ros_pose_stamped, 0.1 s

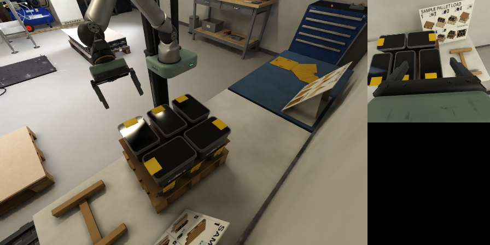R 468 -529 1142, 73 -7 -68, -10 -100 0, 110. Base. Camera 924 -679 1484, -51 47 -73, 68 74 0
pose: {position: {x: 0.4679, y: -0.5294, z: 1.1416}, orientation: {x: 0.916, y: -0.044, z: 0.397, w: 0.021}}
gripper: {position: 0.1100}
base: {forward: 0.0000, left: 0.0000, turn_left: 0.000}

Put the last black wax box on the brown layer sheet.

pose: {position: {x: 0.4672, y: -0.5302, z: 1.1431}, orientation: {x: 0.916, y: -0.044, z: 0.397, w: 0.021}}
base: {forward: 0.0000, left: -0.0002, turn_left: 0.000}
